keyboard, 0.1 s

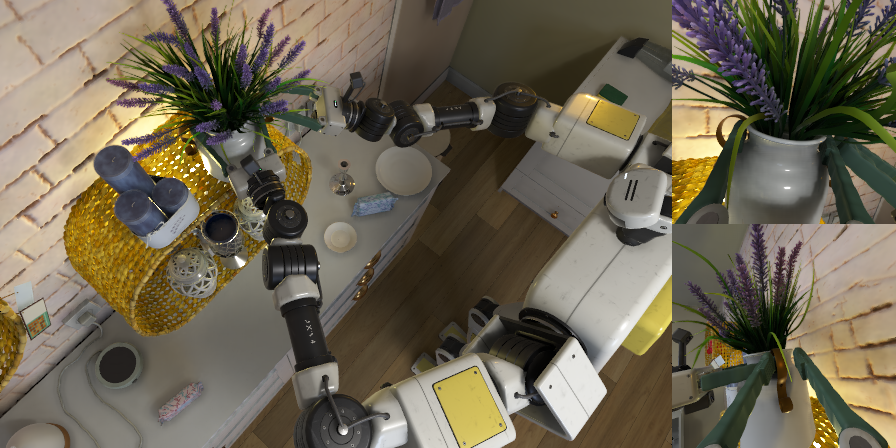R -103 787 600, -90 -42 -12, -13 0 99, 30. L -182 789 551, -49 -7 87, 87 1 49, 111. Camera 2285, 4 92 39, 100 -4 0

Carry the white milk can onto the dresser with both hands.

R> a1 f1 s1 L> x20
